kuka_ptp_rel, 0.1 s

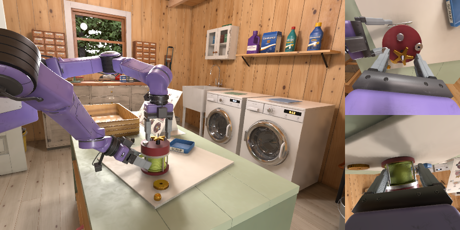R joints 100 -14 49 89 9 52 -75, 492 203 52, 66 50 -56, -60 80 0, 80. L joints 105 43 70 91 71 96 133, 550 210 149, 0 0 -100, 89 46 0, 67. Torso joints 684. Base. Camera 651 -466 394, -7 97 -23, 100 8 4

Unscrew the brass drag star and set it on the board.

R: GRIP(70.6)
L: PTP_REL {A1 0.55, A2 -0.25, A3 -0.82, A4 -0.10, A5 0.74, A6 -0.57, A7 -12.03}
